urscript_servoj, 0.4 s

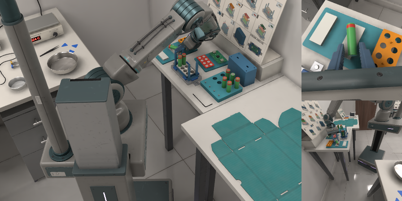R joints 57 63 25 79 25 54 -120, 592 -269 832, 34 60 -72, 87 -49 0, 28. Torso joints 524. Base. Camera -835 -232 1899, 71 6 -70, 2 -100 -6
servoj([0.9866, 1.1010, 0.4375, 1.3707, 0.4371, 0.9507, -2.0938])
rq_move(191)
set_torso([0.524])
set_base([0.000, 0.000, 0.0000])

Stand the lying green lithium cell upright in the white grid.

servoj([0.8531, 0.9997, 0.3280, 1.4284, 0.3522, 0.8527, -1.9622])
set_base([0.000, 0.000, 0.0004])
